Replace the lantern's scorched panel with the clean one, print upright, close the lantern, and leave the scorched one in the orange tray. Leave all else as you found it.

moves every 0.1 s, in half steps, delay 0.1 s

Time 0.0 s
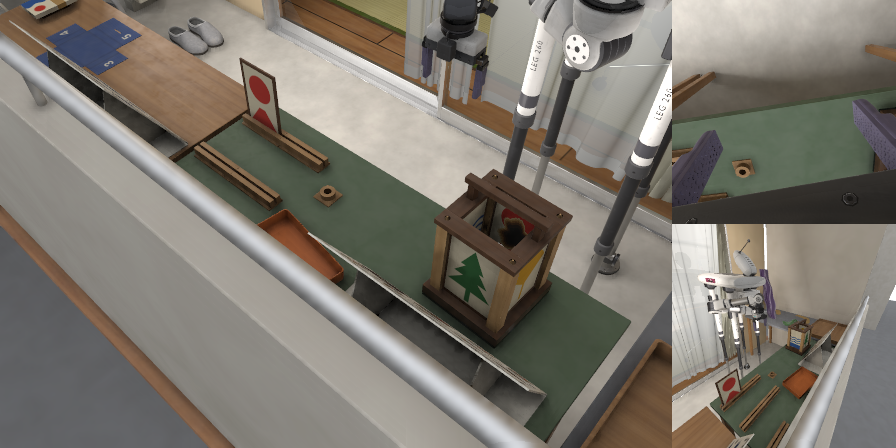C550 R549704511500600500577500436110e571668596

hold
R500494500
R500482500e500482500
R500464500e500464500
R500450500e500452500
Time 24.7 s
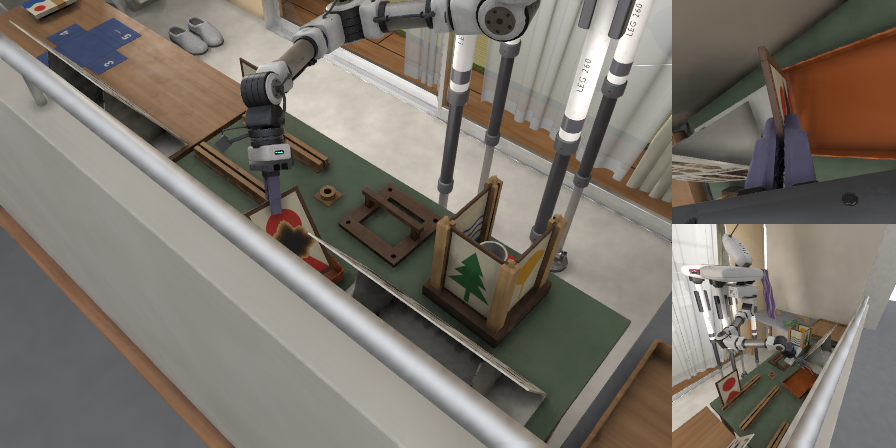C550 R459727445506575434452560564004e496697564

R504530498
R504524498497500499540
R501514497499500498540
R500506500499500498540
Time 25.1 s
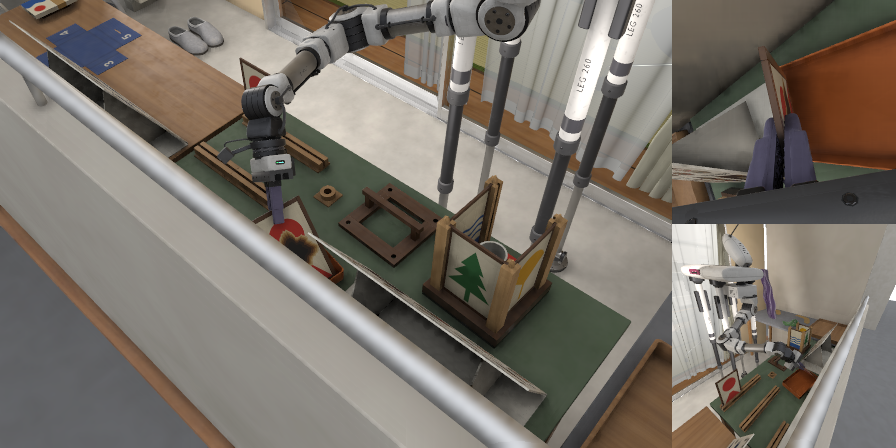C550 R460733444508572431454564562004e498702564

R500500500500500500540
hold
hold
hold
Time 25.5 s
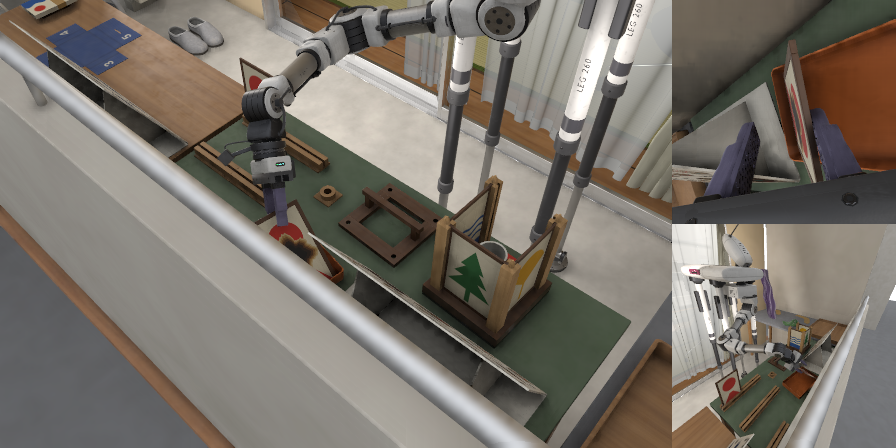C550 R460734444508572431454564561044e498703564

hold
R498502501
R495510507
R491518514
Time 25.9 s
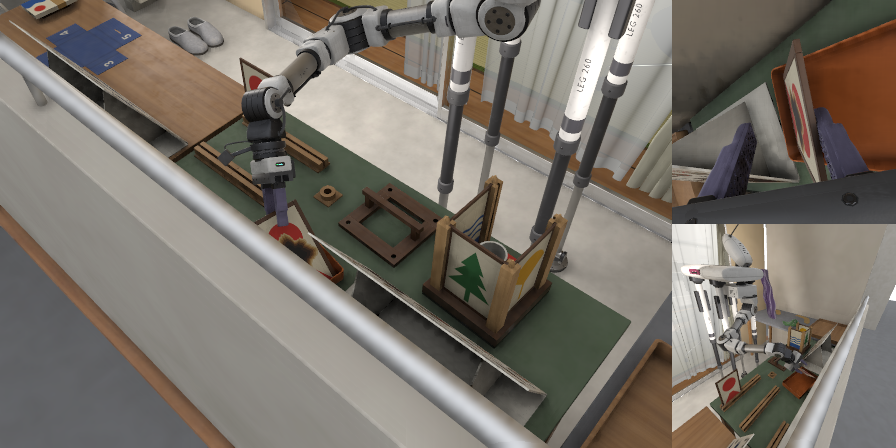C550 R459734444508572431454564561049e498703564

R486530521
R482538525
R480544526
R481544524
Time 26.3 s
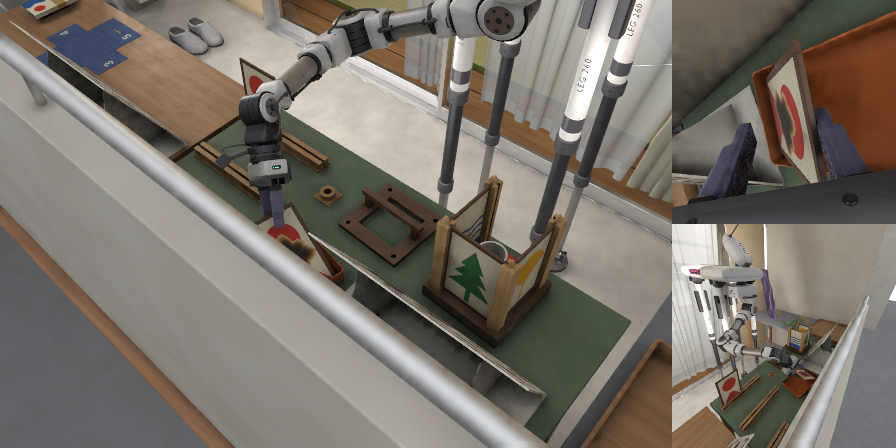C550 R456740449508572431454564561049e500705566

R483546523
R484548522
R487550518
R489546517
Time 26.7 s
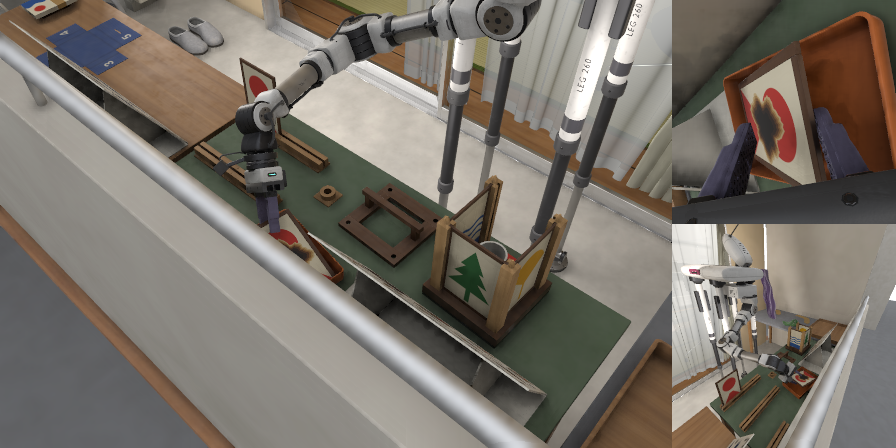C550 R452751454509572431454564561049e503711566

R487524518
R483498523
R484482522
R487480518
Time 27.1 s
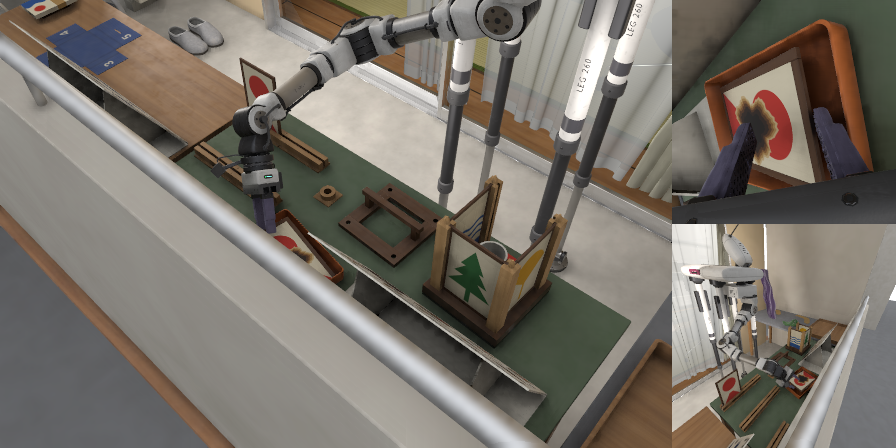C550 R450754458509572431454564561049e504712567

R491486509
hold
hold
hold
R501488506500500500540
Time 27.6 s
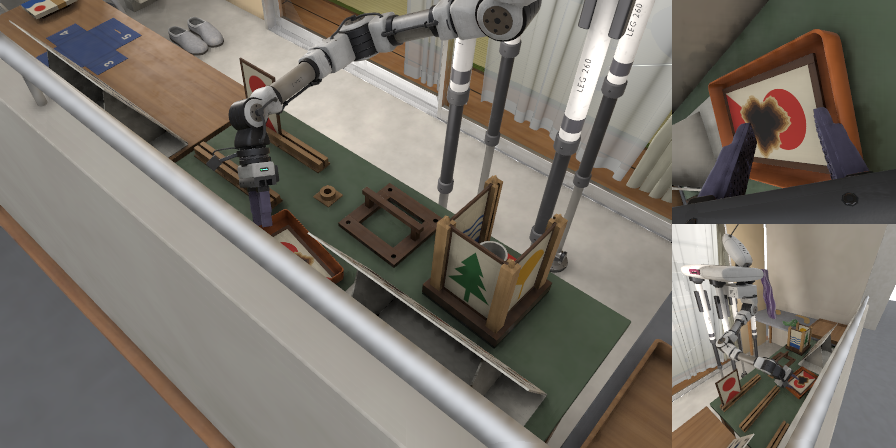C550 R448751459508572431454564562049e504710568

R499474516500500500540
R497450533501498502540
R496432547502494504540
R493422560504484507540
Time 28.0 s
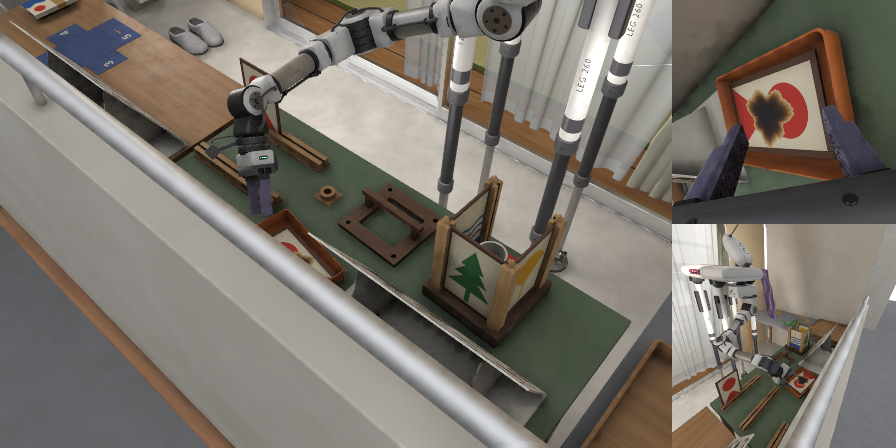C550 R448744464508572432453563561071e504708571

R496426565506474511532e497460524
R498436564509468513500e495462516
R499450559509466513500e493460513
R499462555509464513500e489460506
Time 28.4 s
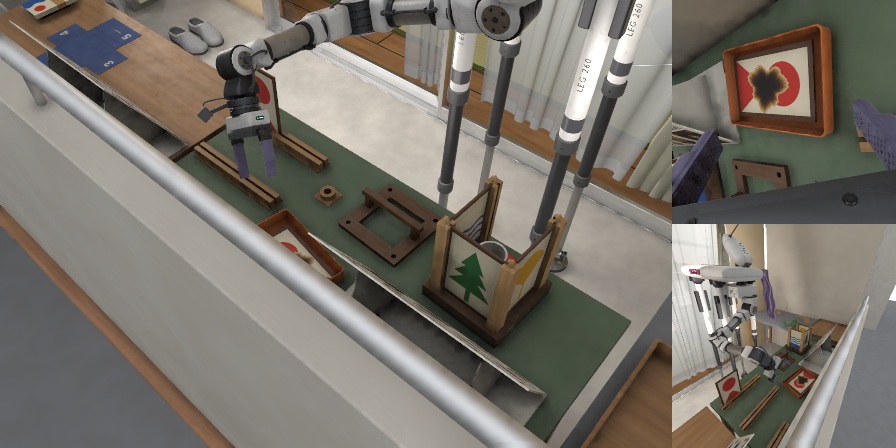C550 R447730477514577437437556554110e503700576

R499470550510464515500
R499474546510464515500
R499478546510464515500
R501480545508464516500
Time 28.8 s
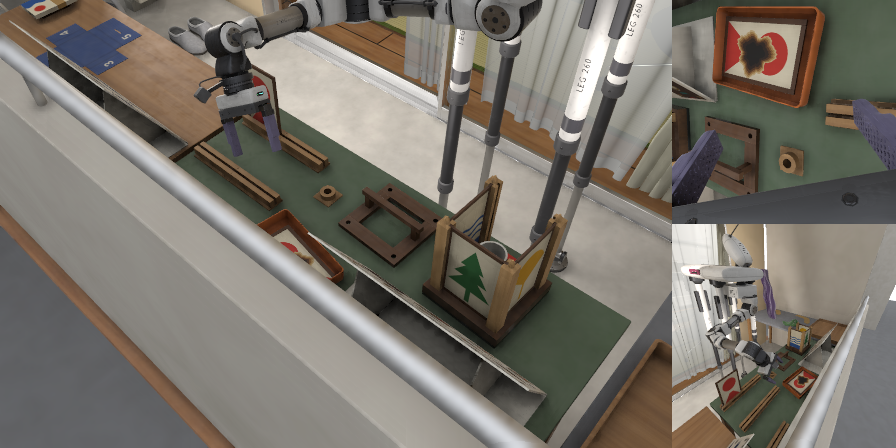C550 R447723488521582447420545539110e502692578

R498478544508464516500
R498478544510466515500
R498478544510466515500
R499480546510464515500
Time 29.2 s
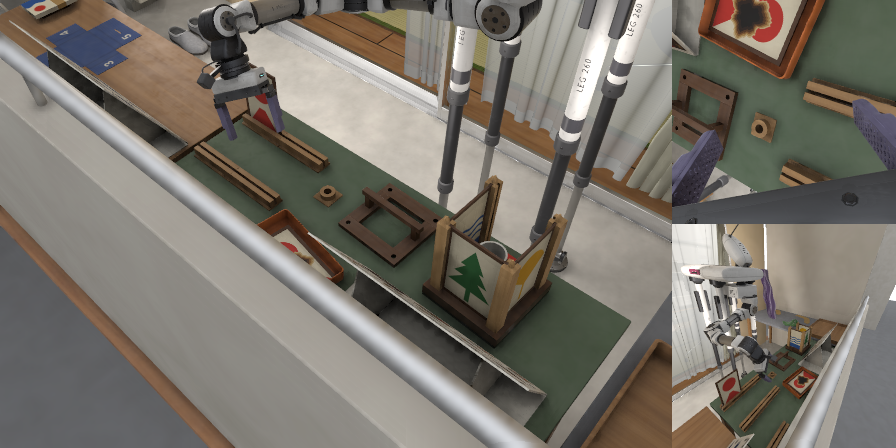C550 R447719497523588458408534520110e501686579

R497480547510464515500
R496480545510464515500
R496478545510466515500
R496478545510466515500
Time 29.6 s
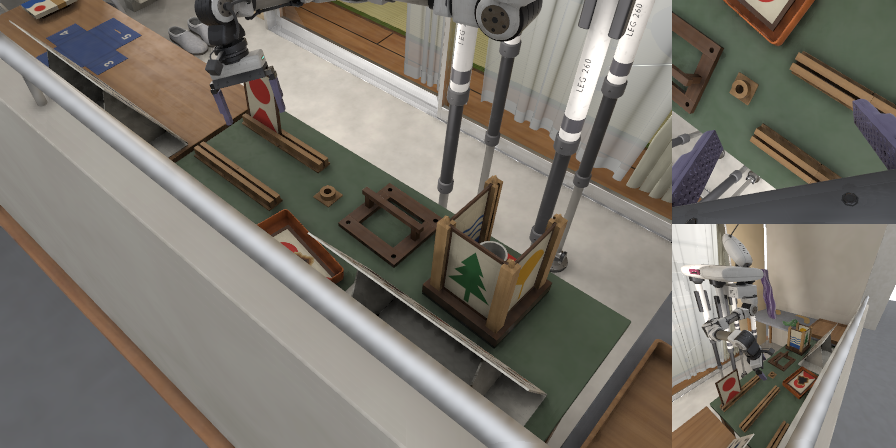C550 R446715506523593470403522496110e501680580

R496478545508464516500e509452518
R496478545510464515500e512446519
R496478545510466515500e515446519
R495478543510466515500e516446517
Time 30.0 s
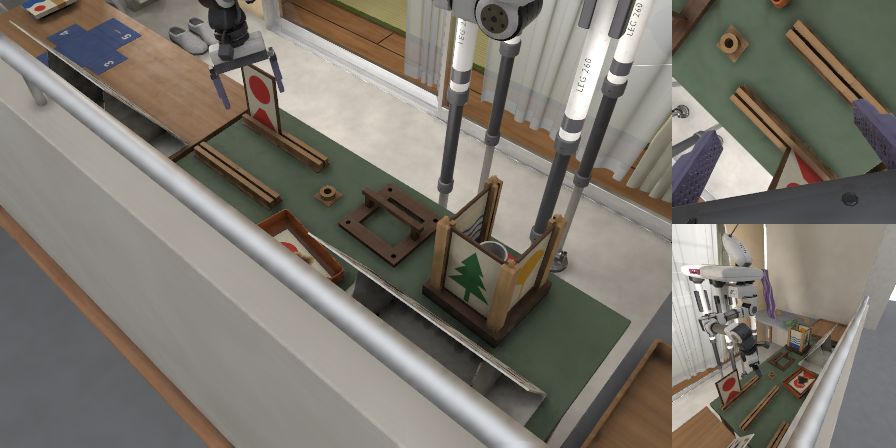C550 R445709517517597483405511470110e503669584

R495478543508464516500e516458517
R494476544508464516500
R494478544510464515500
R495478546510466515500
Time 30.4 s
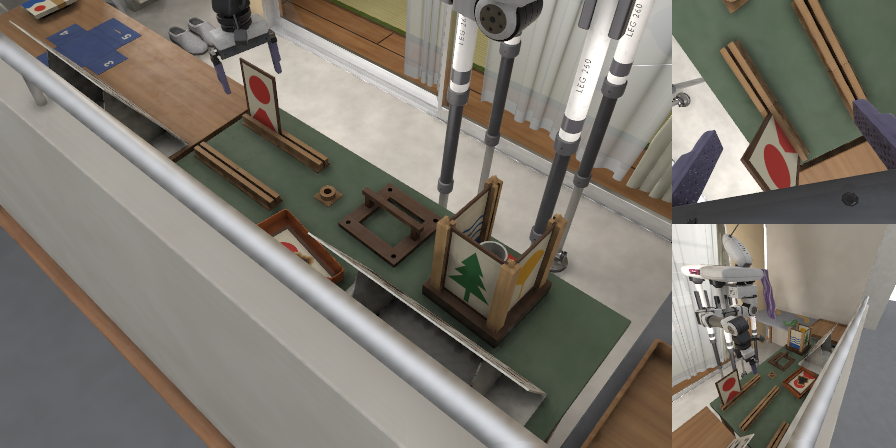C550 R444705525510599492414505450110e506663587

R495478543509466513500
R495480539507470514500
R496484527506476511500
R498492517503488505500
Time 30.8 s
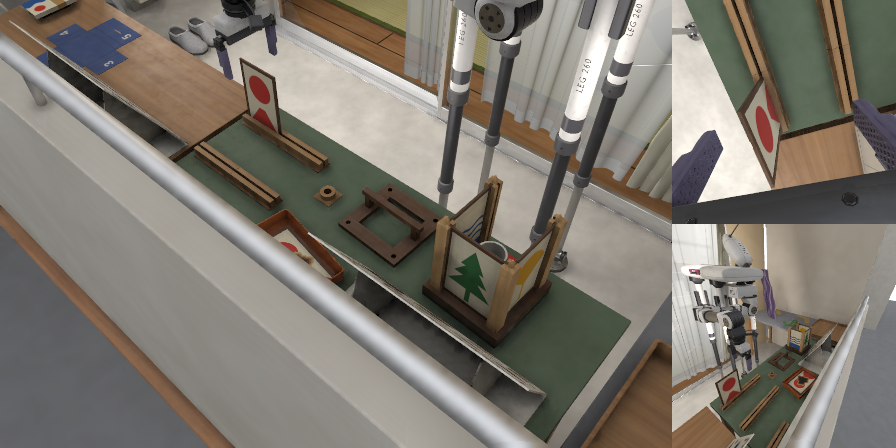C550 R443700534500600500428500430110e511659592

R498498505503496501500
hold
hold
R500506509500500500460
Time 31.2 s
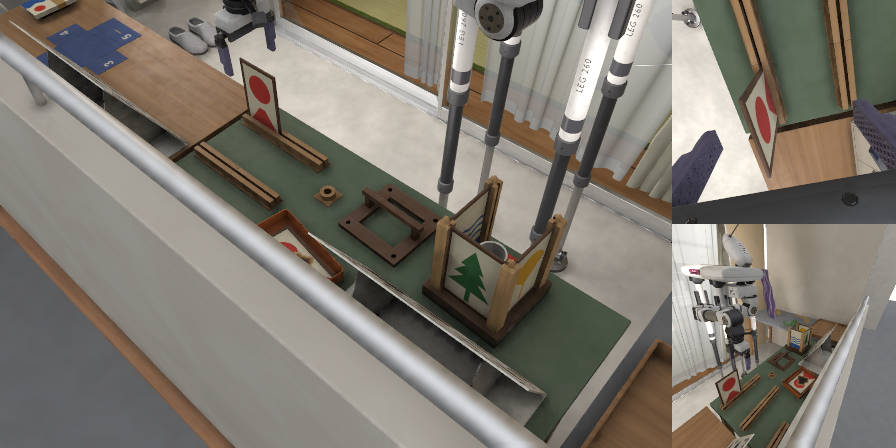C550 R443700534500600501430500429110e511659592

R498514522500498500460
R495530541500498500460
R494544557
R494552562498498501460
